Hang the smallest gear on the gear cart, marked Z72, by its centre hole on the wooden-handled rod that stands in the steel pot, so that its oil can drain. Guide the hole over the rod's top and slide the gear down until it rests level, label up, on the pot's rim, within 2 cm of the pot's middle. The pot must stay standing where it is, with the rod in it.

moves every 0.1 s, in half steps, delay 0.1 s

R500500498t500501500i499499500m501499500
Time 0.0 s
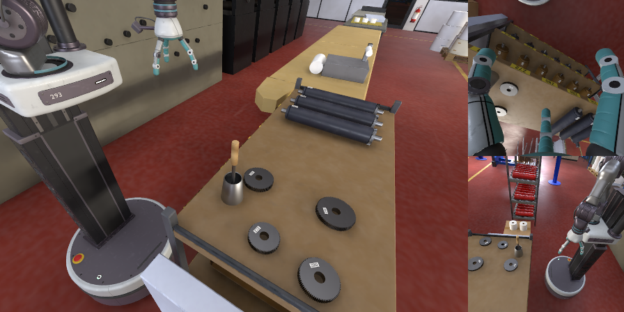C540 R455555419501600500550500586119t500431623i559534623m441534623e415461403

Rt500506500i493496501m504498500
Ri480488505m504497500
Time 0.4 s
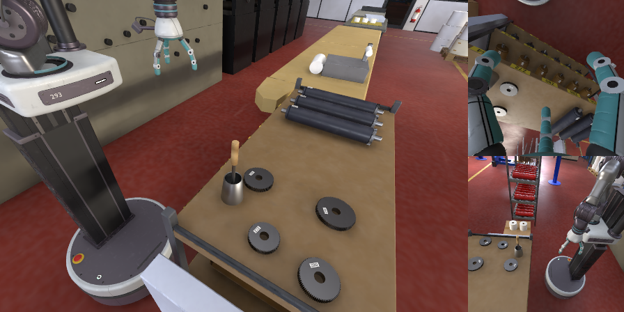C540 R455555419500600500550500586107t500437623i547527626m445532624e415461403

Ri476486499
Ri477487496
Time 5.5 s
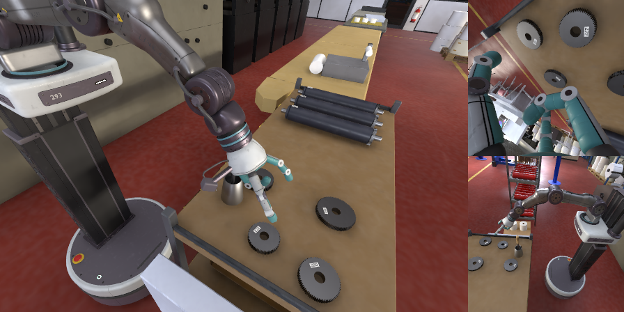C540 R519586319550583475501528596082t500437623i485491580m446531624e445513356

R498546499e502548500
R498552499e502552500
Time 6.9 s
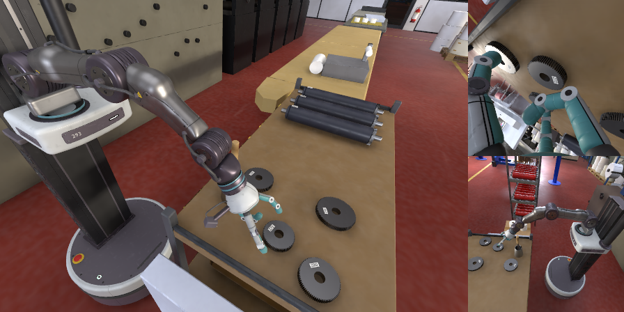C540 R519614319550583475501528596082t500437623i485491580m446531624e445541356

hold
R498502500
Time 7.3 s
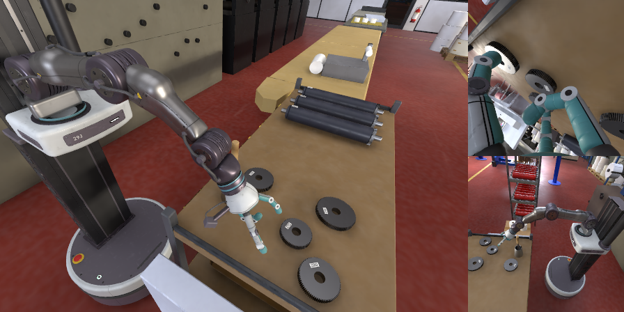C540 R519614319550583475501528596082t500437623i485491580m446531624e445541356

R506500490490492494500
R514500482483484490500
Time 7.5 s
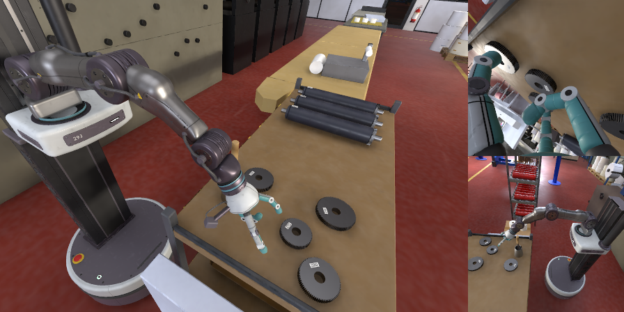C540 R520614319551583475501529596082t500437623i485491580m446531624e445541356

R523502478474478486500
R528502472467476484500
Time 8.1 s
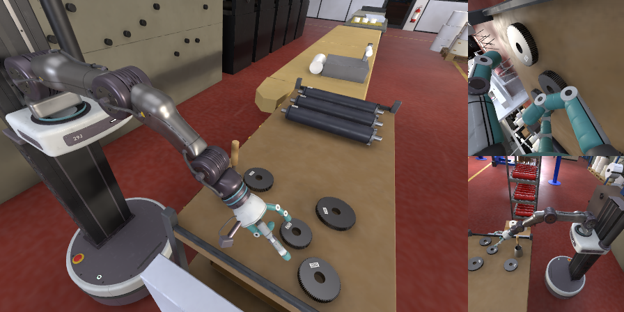C540 R528615311567565465486558581082t500437623i485491580m446531624e445550354

R514506484479490491500
R510504489486494493500
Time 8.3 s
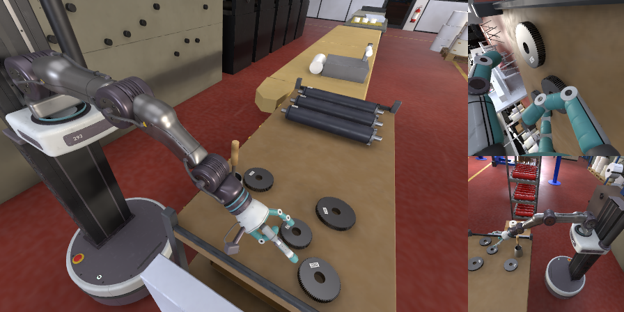C540 R531616309572559463484566573082t500437623i485491580m446531624e445555354

R503502495
hold
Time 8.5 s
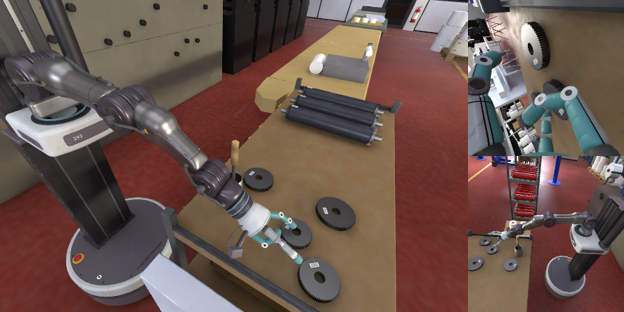C540 R532616308574555461483571569082t500437623i485491580m446531624e445559354

R496500499500500500500
hold
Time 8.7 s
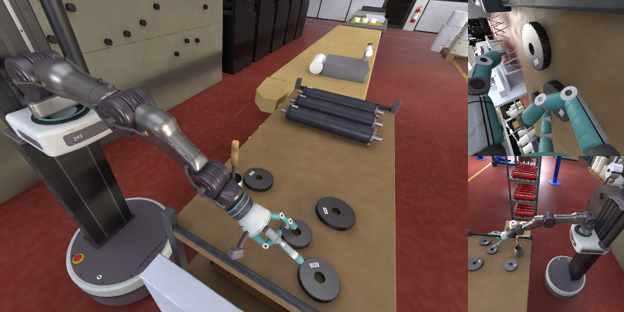C540 R533617308574554461484571568082t500437623i485491580m446531624e445559354

R500492500
R509468502
R513450503501500498500
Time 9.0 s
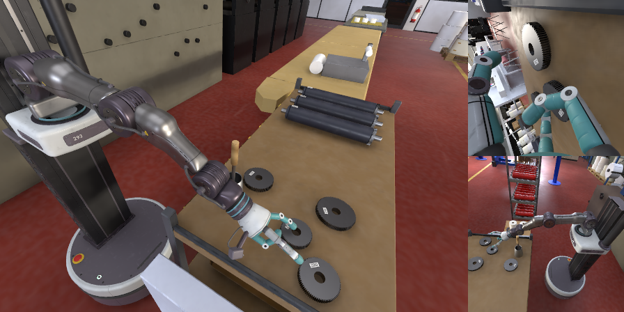C540 R533616308574554461484571568082t500437623i485491580m446531624e445559354

R514446505
R511458503
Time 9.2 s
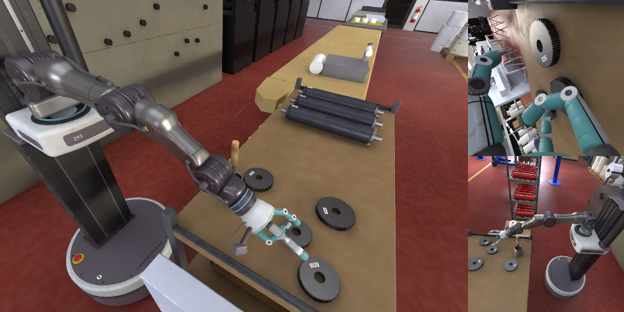C540 R535610308575554462484571569082t500437623i485491580m446531624e446555355

R506476500
R500492500500500500500
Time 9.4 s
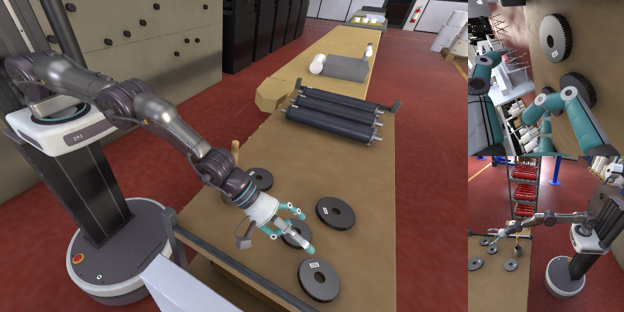C540 R536606308575554462484571569082t500437623i485491580m446531624e446555355

hold
hold
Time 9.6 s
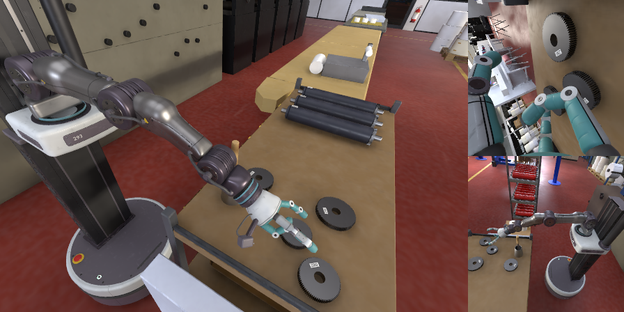C540 R537606308575554462484571569082t500437623i485491580m446531624e446555355

R496502499
R496512499e500514500
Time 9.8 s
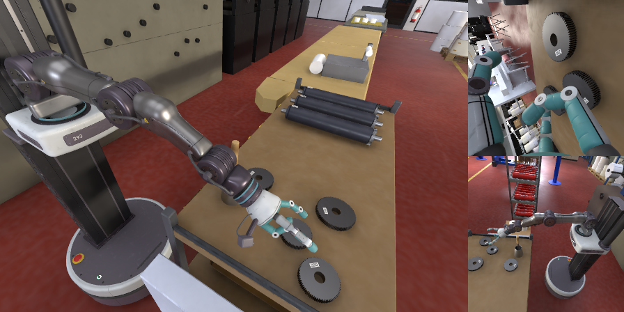C540 R537606308575554462484571569082t500437623i485491580m446531624e446555355

R498528499e500530500
R498542499e500546500
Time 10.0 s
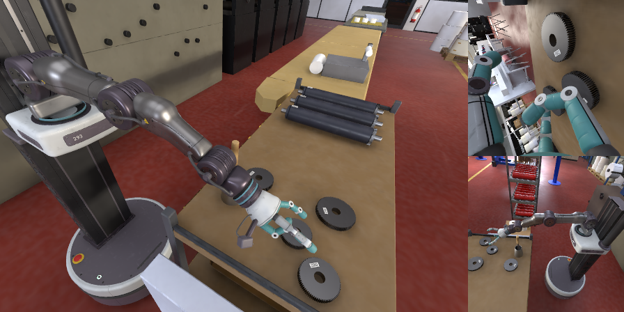C540 R536607308575554462484571569082t500437623i485491580m446531624e446556355

R498548499e500552500
R498546499e500550500
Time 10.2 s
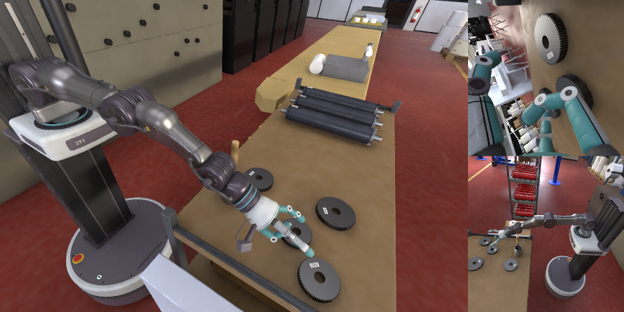C540 R536612308575554462484571569082t500437623i485491580m446531624e446561355

R498540500e500542500
R498526500e500528500
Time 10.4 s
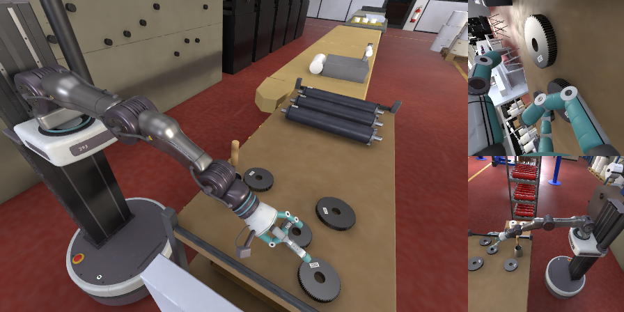C540 R536617308575554462484571569082t500437623i485491580m446531624e446566355

hold
hold
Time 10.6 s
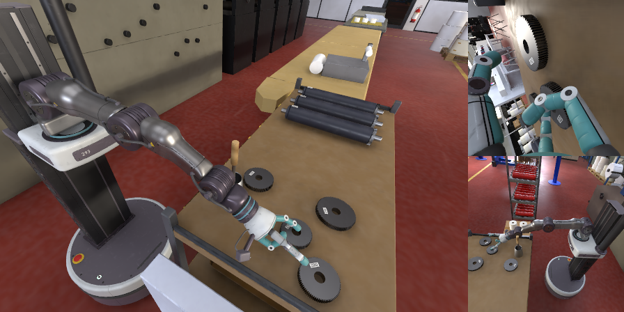C540 R537620308575554462484571569082t500437623i485491580m446531624e446570355

hold
hold
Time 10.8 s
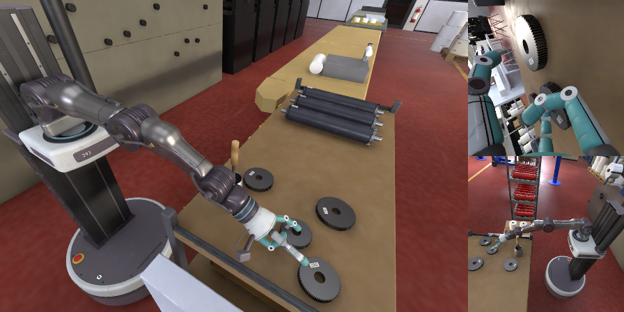C540 R537620308575554462484571569082t500437623i485491580m446531624e446570355

hold
R496506499
R496510499
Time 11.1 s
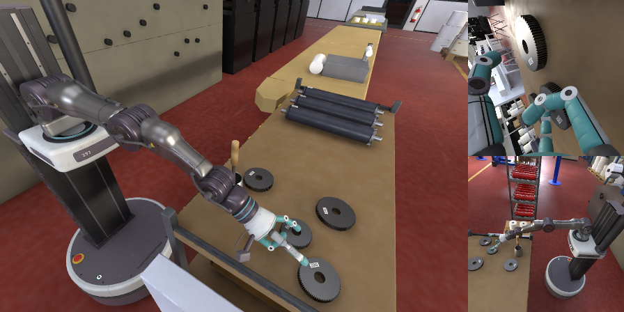C540 R537621308575554462484571569082t500437623i485491580m446531624e446570355

R498510499
R496506499
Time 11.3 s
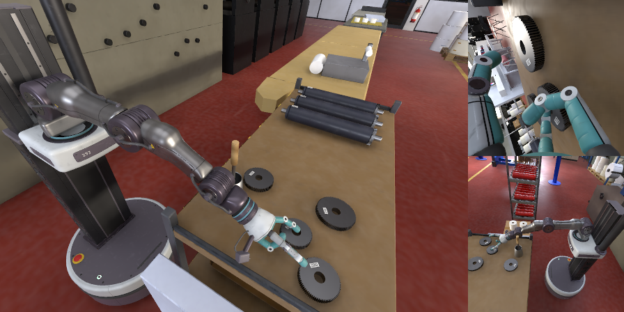C540 R536622308575554462484571569082t500437623i485491580m446531624e446571355

R490502501502502500500
R481500499505502503500
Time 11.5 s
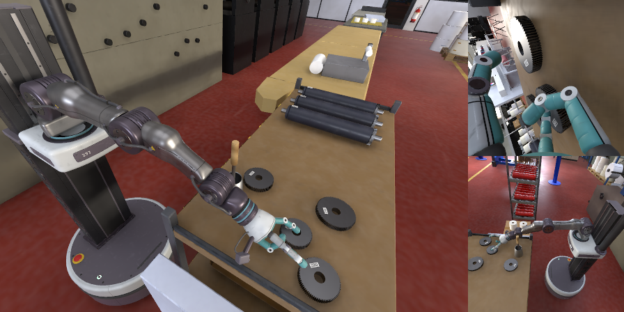C540 R536623308575554462484571569082t500437623i485491580m446531624e446572355

R468500498506504507500m500500499
R456502499508506508500
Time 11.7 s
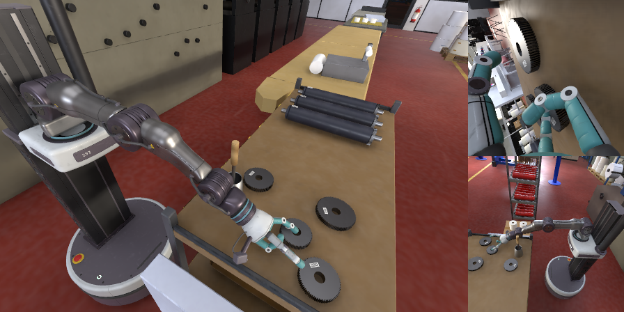C540 R535623308574555462484570570082t500437623i485491580m446531624e446569354

R449500501511506510500m502499499
R446500499511508512500m503498500
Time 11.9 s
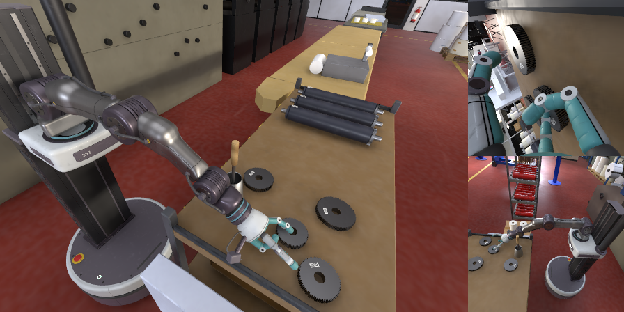C540 R531623308572558462484567572083t500437623i485491580m445532623e445563354

R446500499511508512500m504498501
R448500499511508512500m504497502
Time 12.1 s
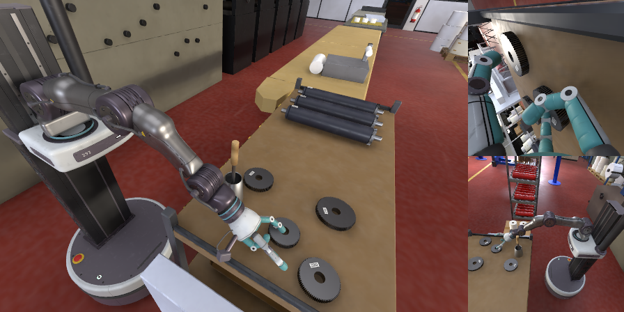C540 R525623309569562463484563576082t500437623i485491580m445532622e444557353

R459500500508506508500m504497503
R471498499506504507500m504498504
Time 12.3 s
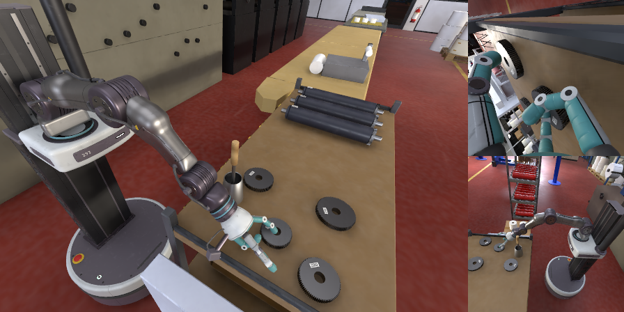C540 R519624309564567463484559579081t500437623i485491580m446531623e442550353

R485488500
R496476499
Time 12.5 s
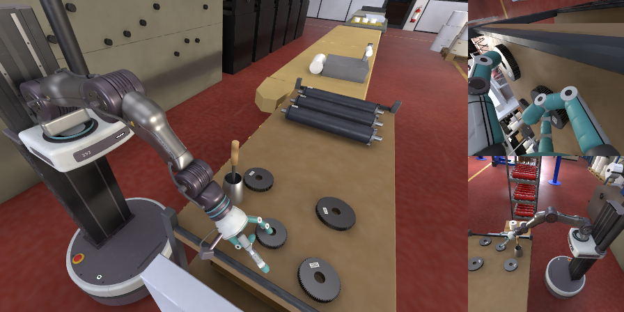C540 R516623309562569464484557581081t500437623i485491580m446531624e441549353

R501466504507504504500m503498500
R503462514516508506500m499501498
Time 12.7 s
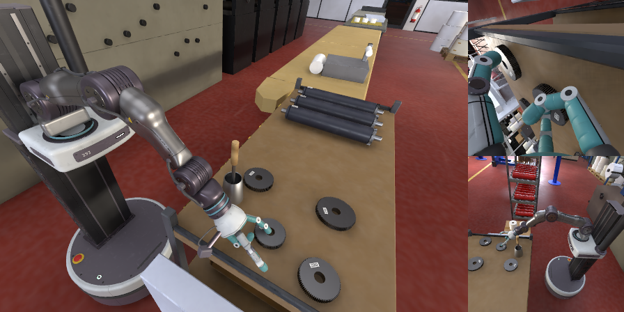C540 R516621309562569464483557581080t500437623i485491580m448530626e441548353

R508470525523512509500m497502497
R511480534527516510500
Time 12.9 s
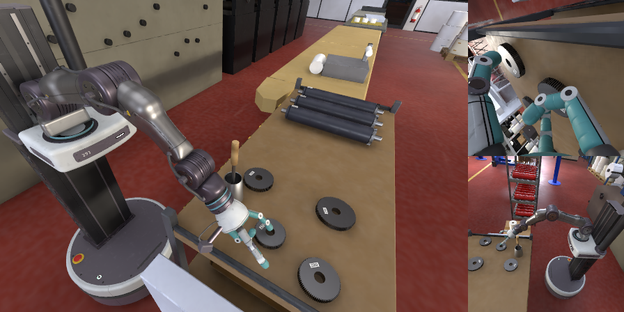C540 R517617311559574467485550586079t500437623i485491580m449529625e441545354

R511492543528518511500
R509498545528518511500
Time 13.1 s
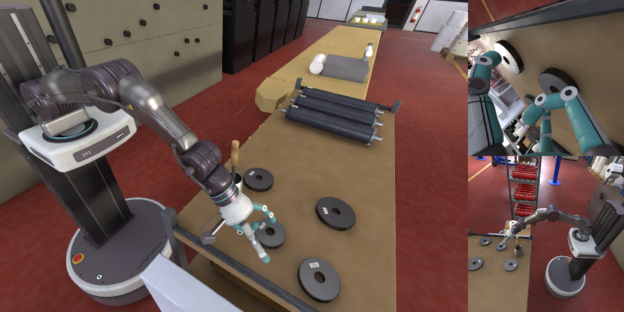C540 R518616314555578471488542590080t500437623i485491580m447530624e441546355

R508502539521516511500
R505502528515512509500
